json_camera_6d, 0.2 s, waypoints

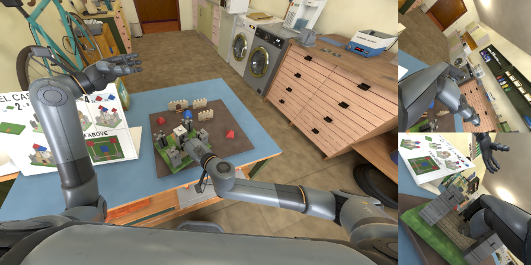R -47 71 589, -24 6 97, -60 -79 -11, 8, tips 17 35 123, 25 60 126, 6 59 125, -13 41 61. L -210 -219 425, 98 -19 11, 21 67 -72, 96, tips 17 13 122, 29 -106 123, 6 -107 125, -18 -107 121. Base. Head 3 52. Camera 591, 0 -62 -78
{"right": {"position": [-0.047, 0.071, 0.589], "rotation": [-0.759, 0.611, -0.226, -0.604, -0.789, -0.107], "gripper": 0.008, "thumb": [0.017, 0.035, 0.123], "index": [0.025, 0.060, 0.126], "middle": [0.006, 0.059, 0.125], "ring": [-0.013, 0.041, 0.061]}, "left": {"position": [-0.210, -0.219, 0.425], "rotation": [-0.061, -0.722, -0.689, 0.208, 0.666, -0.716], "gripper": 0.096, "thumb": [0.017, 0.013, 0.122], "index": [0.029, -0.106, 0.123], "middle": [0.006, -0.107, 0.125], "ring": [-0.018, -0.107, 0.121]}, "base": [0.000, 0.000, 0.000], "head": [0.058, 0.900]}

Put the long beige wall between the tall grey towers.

{"right": {"position": [-0.047, 0.073, 0.590], "rotation": [-0.757, 0.612, -0.226, -0.605, -0.789, -0.109], "gripper": 0.009, "thumb": [0.017, 0.034, 0.123], "index": [0.025, 0.061, 0.125], "middle": [0.006, 0.060, 0.125], "ring": [-0.013, 0.041, 0.061]}, "left": {"position": [-0.211, -0.219, 0.425], "rotation": [-0.061, -0.722, -0.689, 0.208, 0.666, -0.716], "gripper": 0.096, "thumb": [0.017, 0.013, 0.122], "index": [0.029, -0.106, 0.124], "middle": [0.006, -0.107, 0.125], "ring": [-0.018, -0.107, 0.121]}, "base": [0.000, 0.000, 0.000], "head": [0.058, 0.900]}
